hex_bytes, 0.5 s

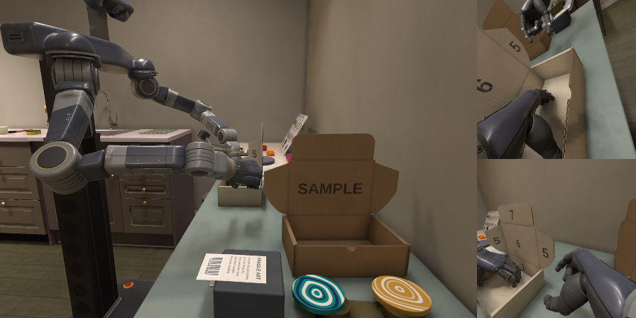R 23 239 780, 5 71 70, 95 -25 18, 33, tips 15 13 124, 15 80 125, 7 44 74, -10 40 66, -21 39 59. L -6 347 1015, 1 100 -1, -47 1 88, 96, tips 15 20 118, 21 -111 120, 3 -116 119, -12 -116 116, -28 -113 96. Base. Camera 357, 0 21 98, 100 1 0

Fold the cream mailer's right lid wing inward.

79991E7F87F980B819A7B8008008008008008008008008008008008008008008007FF801800800800800000800800800800800800800800800800800800800800800800800800
